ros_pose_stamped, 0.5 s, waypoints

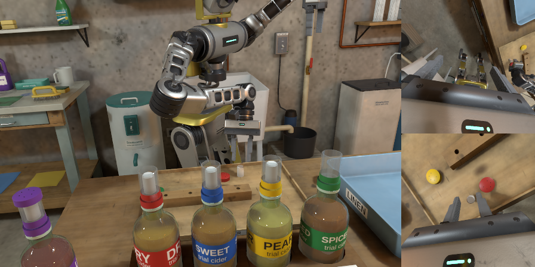R 299 -271 74, 14 -36 -92, -93 -36 0, 37. L 383 128 427, 0 0 -100, 0 -100 0, 110. Base. Camera 717 -1050 529, -55 74 -38, 82 57 -5
right_pose: {position: {x: 0.2993, y: -0.2707, z: 0.0738}, orientation: {x: 0.809, y: -0.554, z: 0.163, w: 0.113}}
right_gripper: {position: 0.0368}
left_pose: {position: {x: 0.3826, y: 0.1278, z: 0.4270}, orientation: {x: -1.000, y: 0.000, z: 0.000, w: 0.000}}
left_gripper: {position: 0.1100}
base: {forward: 0.0000, left: 0.0000, turn_left: 0.000}

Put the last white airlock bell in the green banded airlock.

right_pose: {position: {x: 0.2953, y: -0.2702, z: 0.0483}, orientation: {x: 0.809, y: -0.554, z: 0.162, w: 0.112}}
base: {forward: -0.0001, left: 0.0000, turn_left: 0.000}
